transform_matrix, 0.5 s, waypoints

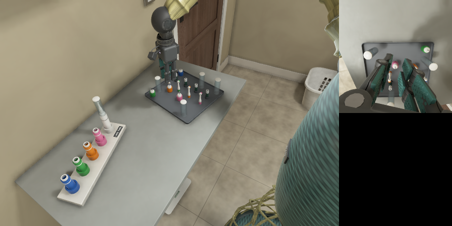R 670 -264 185, 0 0 -100, 82 -57 0, 24. Base. Camera 290 367 724, 37 -59 -72, -88 -46 -7
matrix: 0.575 0.818 0.005 0.670 0.818 -0.575 0.004 -0.264 0.006 0.001 -1.000 0.185; gripper: 0.024
base: 0.000 0.000 0.000

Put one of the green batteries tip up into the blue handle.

matrix: 0.275 0.961 -0.001 0.603 0.961 -0.275 0.000 -0.403 0.000 -0.001 -1.000 0.126
